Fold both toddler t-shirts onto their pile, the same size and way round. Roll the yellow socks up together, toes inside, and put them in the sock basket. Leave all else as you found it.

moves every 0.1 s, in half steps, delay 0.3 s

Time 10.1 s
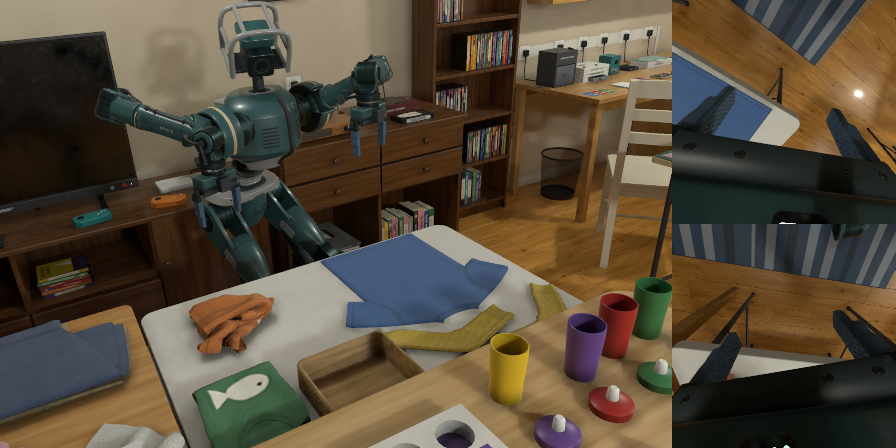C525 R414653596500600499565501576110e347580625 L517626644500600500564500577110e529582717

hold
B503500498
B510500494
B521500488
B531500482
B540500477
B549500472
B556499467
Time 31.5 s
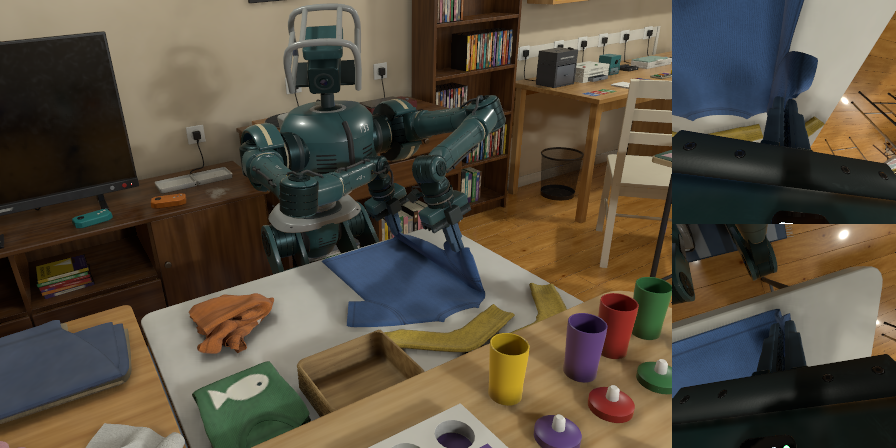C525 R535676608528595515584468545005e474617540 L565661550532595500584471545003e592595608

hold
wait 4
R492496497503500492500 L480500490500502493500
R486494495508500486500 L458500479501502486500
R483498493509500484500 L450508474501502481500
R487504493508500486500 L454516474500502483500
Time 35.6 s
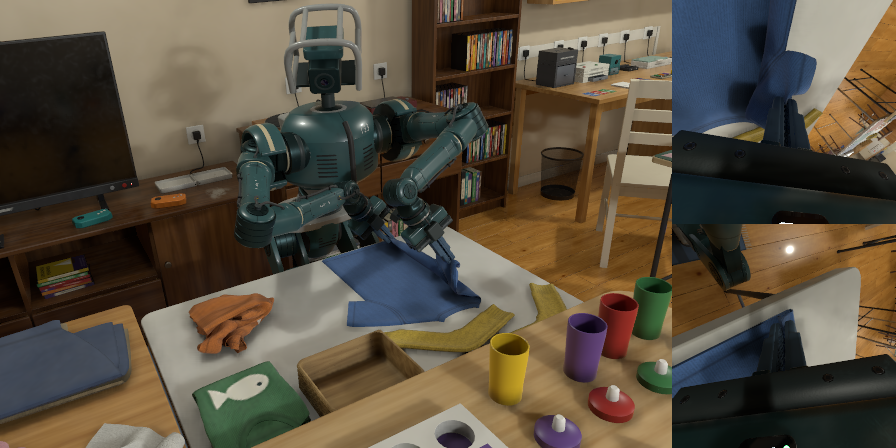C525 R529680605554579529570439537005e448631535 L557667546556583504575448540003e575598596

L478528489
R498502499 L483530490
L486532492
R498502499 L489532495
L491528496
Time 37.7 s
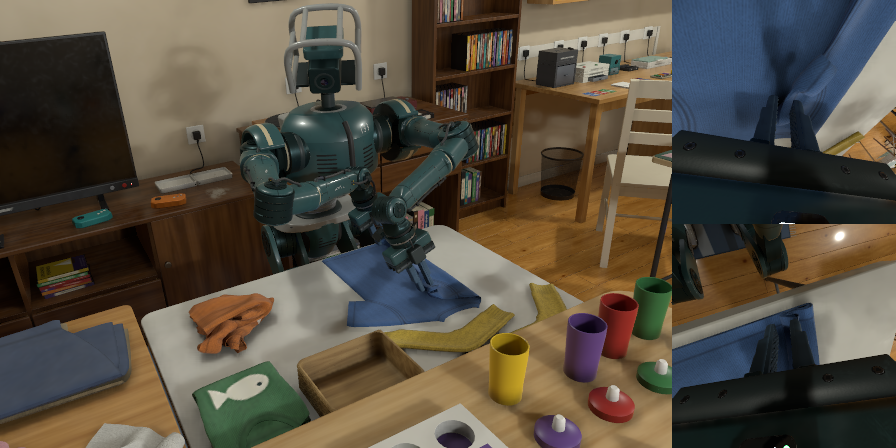C525 R522680601525596513584472546016e461617536 L542679538532595497585472546016e572607593

R483500490495500511500 L475498487497500510500
R481498489495500511500 L475500487499500509500
R481498489493500513500 L481500489499500509500
R479498488493500510505 L487498493499500509500
R476496485494500508500 L494494498499500509500
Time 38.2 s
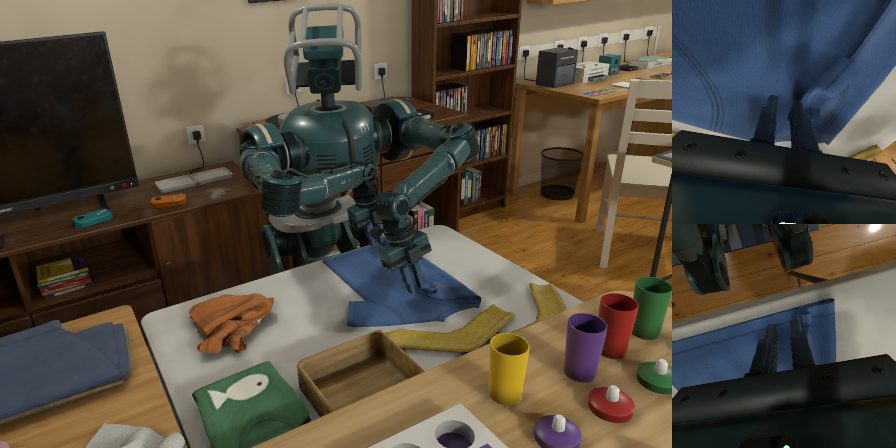C525 R518679599513599507587485547016e464613537 L536679534522597495587483547016e572608593

R475492484496500505505 L497492500499500509506
R472488480499500504500 L498490503498500506500
R470484476499500504504 L498486506498500506500
R468480472496500505500 L497480508500500507500
R468476469496500505504 L495476511500500507506
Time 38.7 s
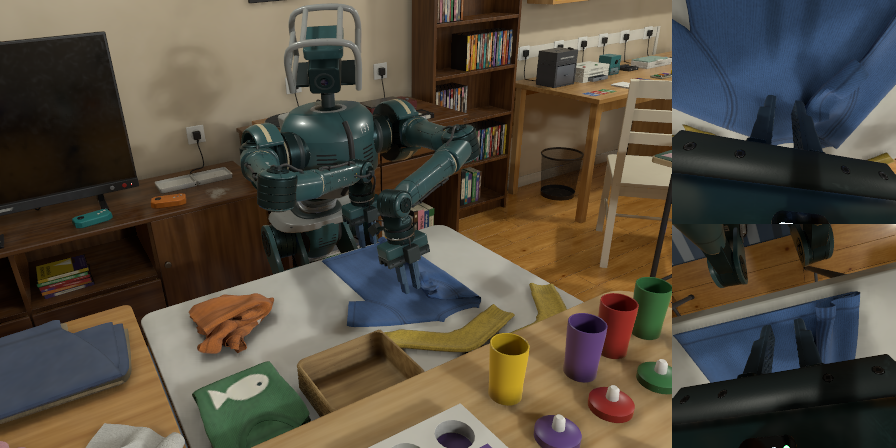C525 R512678595508600504587491548025e460610536 L534677534515599494588489547022e574609594

R469472465498500503500 L495472511498500506500
R465468463498500503505 L495468514498500506500
R463466459496500505500 L495466514501498506500
R463464459498500506504 L495464516501498506506
R461460455498500506500e431474507 L494462518500500507500
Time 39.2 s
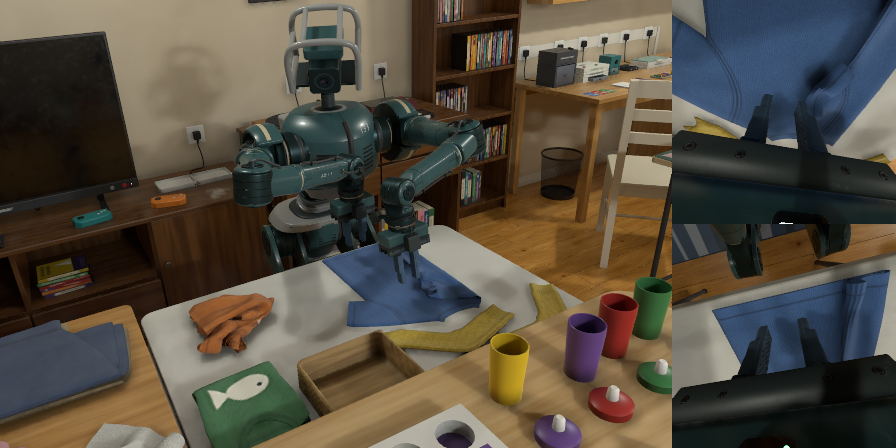C525 R503671586504600502588495548038e446606534 L533670537509599492588496547028e578605596

R462462457 L494462518500500507500
R476476472 L497476510
R490492490499500502500
hold
hold
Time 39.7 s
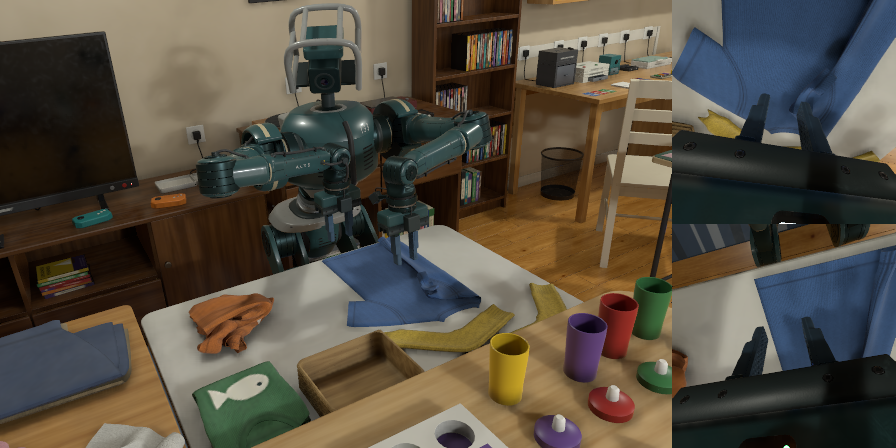C525 R493661575501600501588499548042e429601536 L532661541504600492588500548034e582601599

R486498482 L503498507
R468494462 L507496510502500501500
R456494448 L509494514503500502500
R451494442 L509494519
R449494434 L506494522503502502500
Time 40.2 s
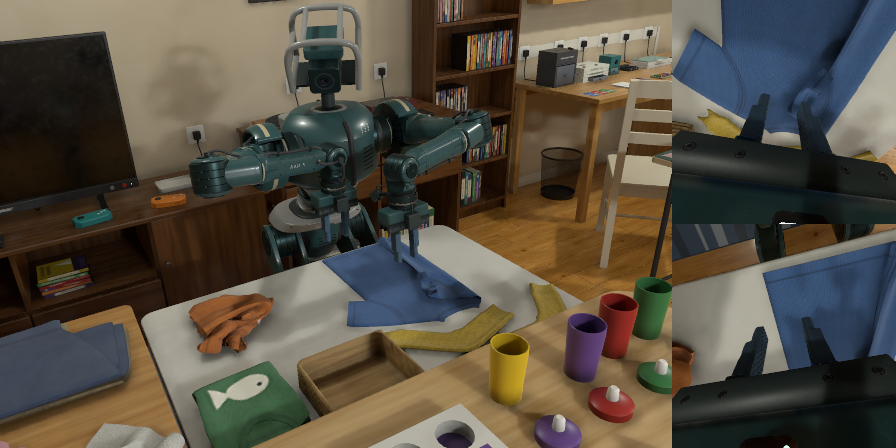C525 R490660572500600500588500548042e423602537 L533661542504600493588500548034e583601600

R448492428 L501494526506502502500
R455494425 L499496529506500502500e510490510
R467496427 L494496533505500504500
R486498431 L489498536505500504500
R504500434499502502500 L482498539
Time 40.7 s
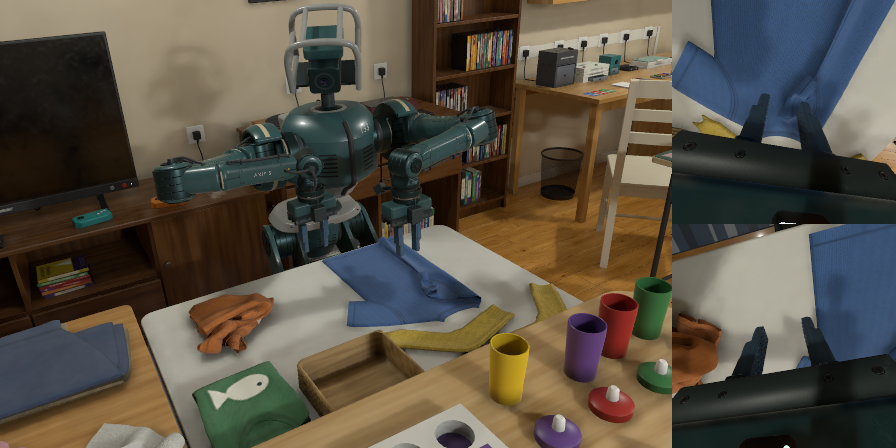C525 R476659554501600500588499548042e402607545 L534659548502600497588500547034e587600603

R523504435e525490486 L471500543503500500500
R535506431e541494478 L459502549
R545510429e549500474 L444506556502500501500
R545516429e550500475 L437508560
R543518435 L435510559
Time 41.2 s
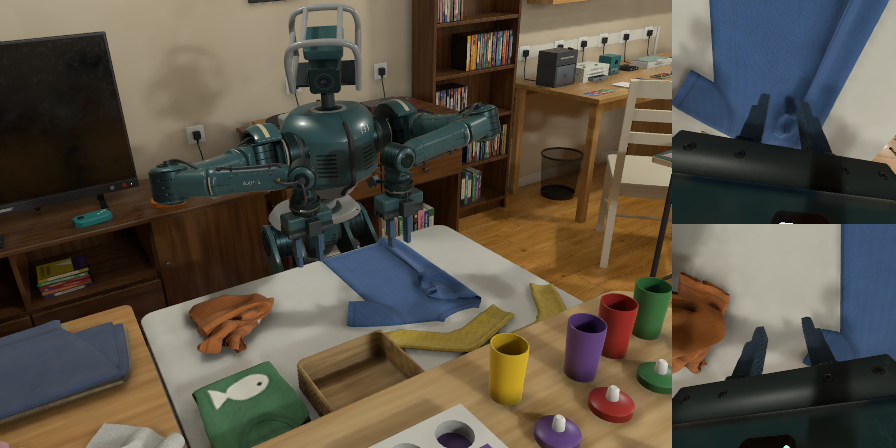C525 R478659535500600500588500547042e404607544 L528659560501600500588500547034e588599604

R540518442 L434510553
R535520456 L438514544
R531522468 L443516538
R532524476 L446522530
R537526483 L445530524
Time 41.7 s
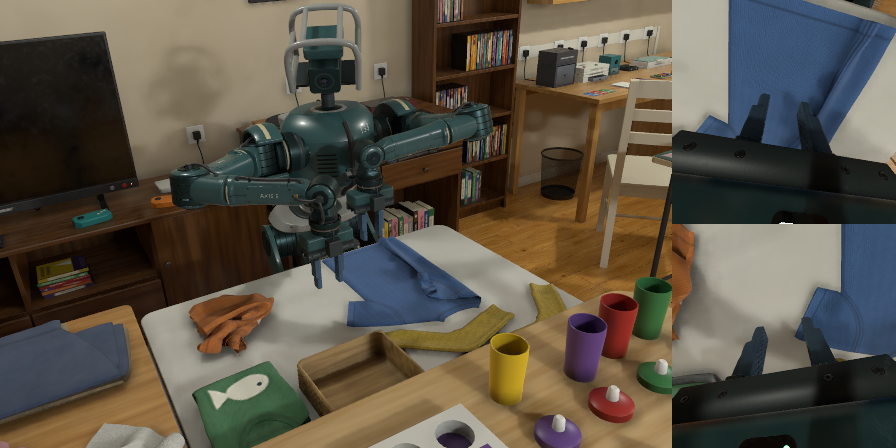C525 R490664518500600500588500547042e417608538 L509662575500600500588500547034e581597600

R537528490 L449534520
R535528496 L451534516e455508480
R533526499 L456534513
R530524502 L461532509
R526522504 L465528507
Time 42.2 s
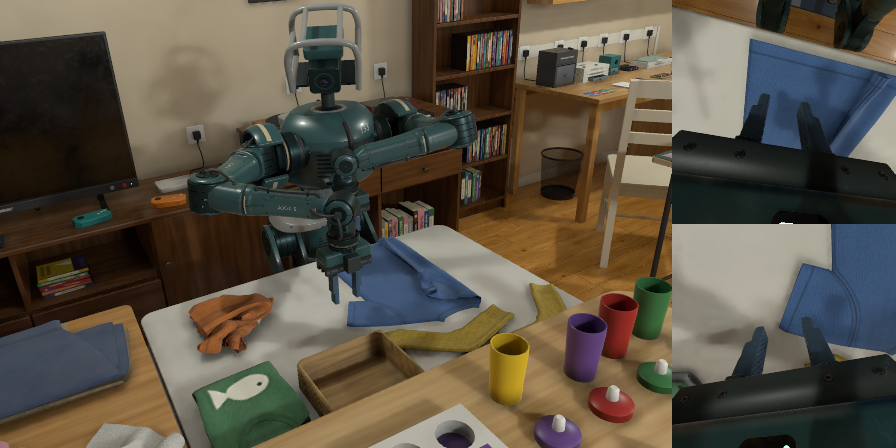C525 R498671515499600500588500547042e426611535 L496669581500600500588500547034e569600593

R520518507e520502497 L472524504
Re511496498 L484514501
R503502500
L500500500
hold
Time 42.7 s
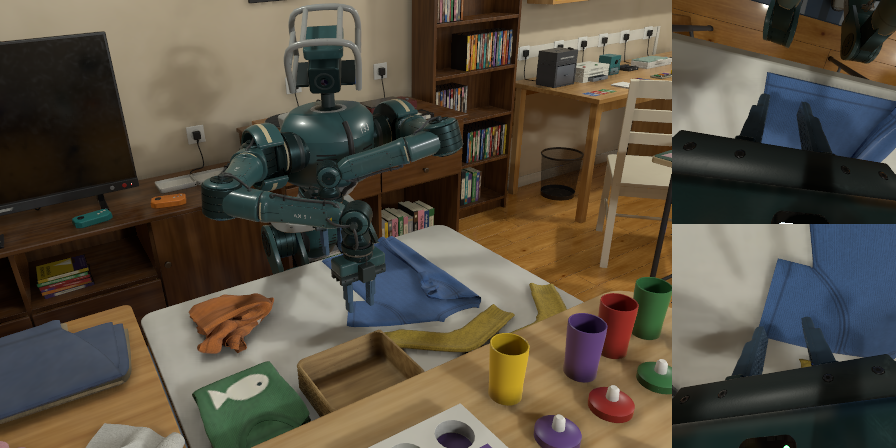C525 R504676516500600500588500547042e432613534 L488676583500600500588500547034e561603590

hold
R499502502500504500500 L499502502
R499504502500512500500 L499504502
R496506502500516500500 L497506500
R496508502500520500494 L497508500
R496510502500524500500 L497510500
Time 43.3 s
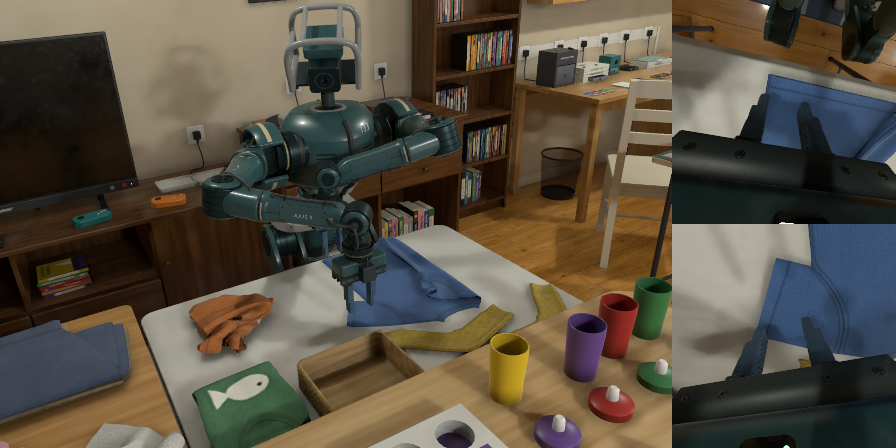C525 R504676516500600500590500544042e432613534 L488677583500600500588500547034e561603590

R498510503500524500500 L498510503
R496510502500526500500 L498510503
R496510502500526500500 L496510502
R496510502500526500500 L497510500
R496510505500526500500 L497508500
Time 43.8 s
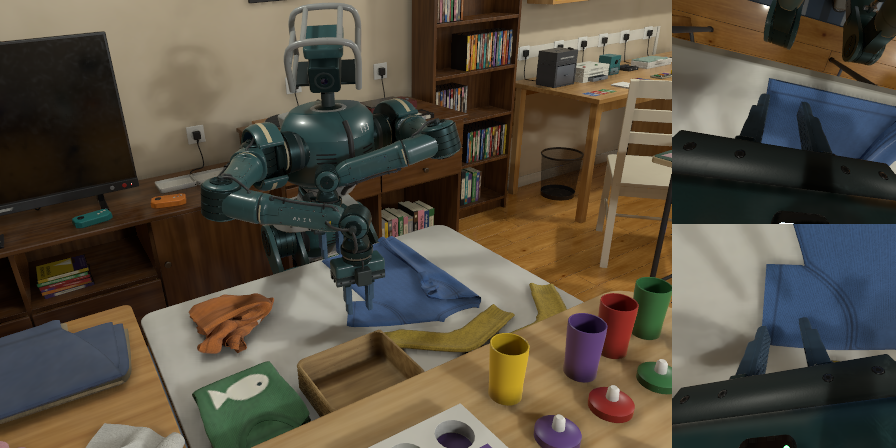C525 R503679516500600500597500526036e431614534 L488679583500600500588500547034e560604590

R496508505500524500500 L497508500
R496508502500520500491 L496508502500500500493
R497508500500518500500e497496500 L499508502e500502500
R497506500500514500500 L499506502e500504500
hold
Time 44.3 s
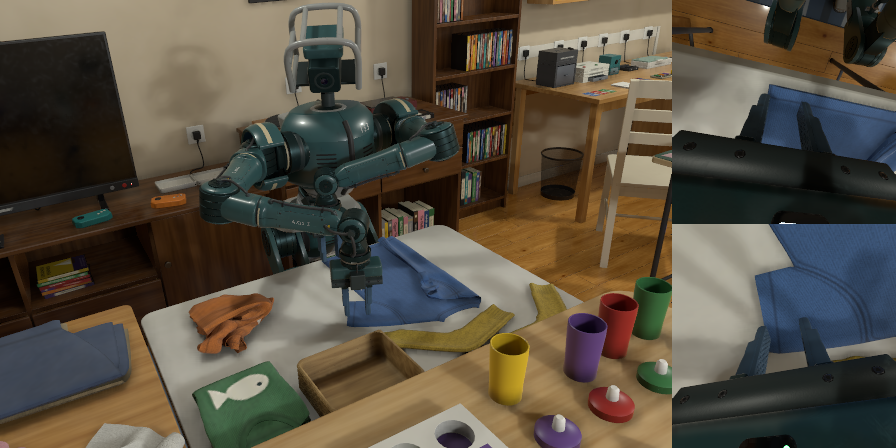C525 R502681517500600500600500501034e430615534 L487681584500600500588500547033e559605589

R500500500500502500500
hold
hold
hold
hold
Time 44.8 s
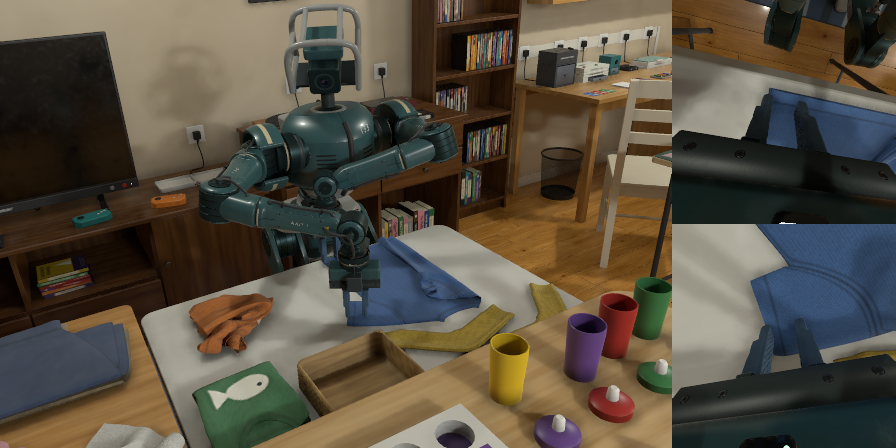C525 R502682517500600500600500494027e430615534 L486682584500600500588500547027e559606589

L500502500
R500504500 L500504500
R500506500 L500506500
R500508500 L500506500
R500508500 L500506500
L500506500
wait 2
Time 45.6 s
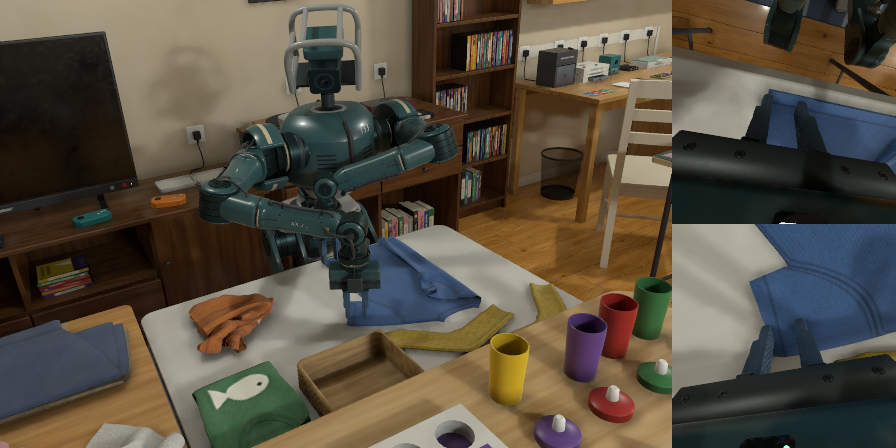C525 R502683517500600500600500494027e430615534 L486683584500600500588500547027e558606589

hold
R500508500
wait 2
R502508501501500498493 L502506501499500502493
R504508501 L504506501
R506508499500500500490 L506504502500500500490
R507508500 L506504502500500500494
R507508500502500501495 L508506503500500500492
R507506500 L508506503
R506506499500500500495 L506504502500500500495
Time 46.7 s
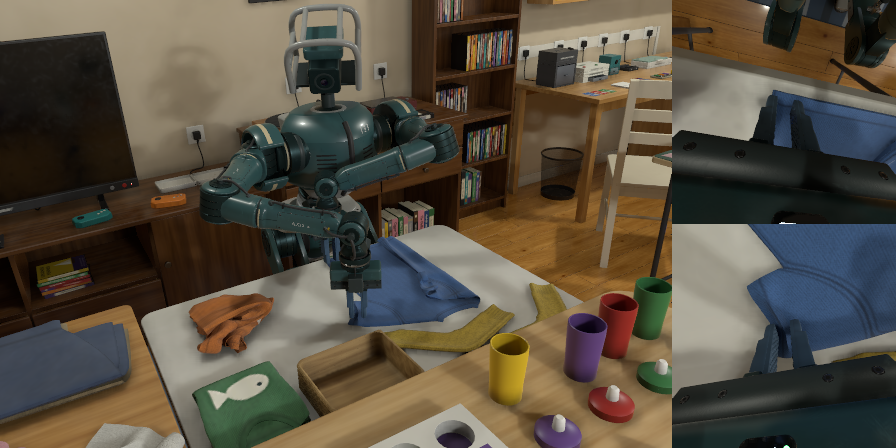C525 R503683517500600499600500494014e431615534 L487683584500600500588500547015e559606589

R506508499 L508504503
hold
R502508501
L502506501
hold
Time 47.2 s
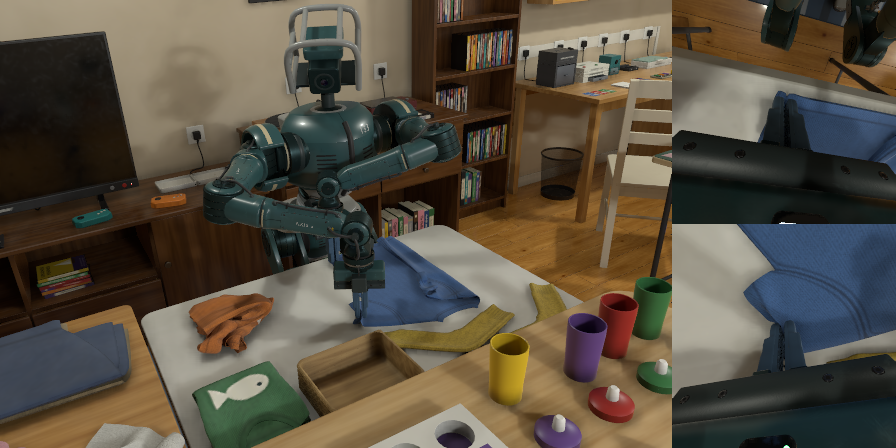C525 R504683517500600500600500494004e433616534 L489683585500600499588500547003e561606590

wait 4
R502496501499498502500 L502502501502500504500
R503484502498494503500 L502496501504498508500
R508470503496492505500 L502492501503498510500
R509460504494488505500 L502486501502500511500
R513454507493486507500 L504482501502502514500
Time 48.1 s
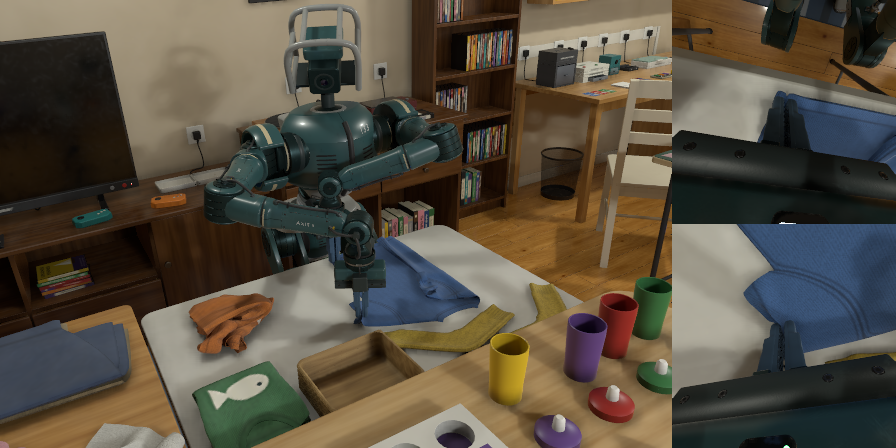C525 R505681517499600499600501496004e433615534 L489683585497600501588502548003e563607590

R519452509491486509500 L506482502504502515500
R525452513492486511500 L509482504504500515500
R528454516492484511500 L511482505503500517500
R536456519492482511500e550462506 L513482507501502518500
R542458523491480513500e557462510 L514484508500502517500
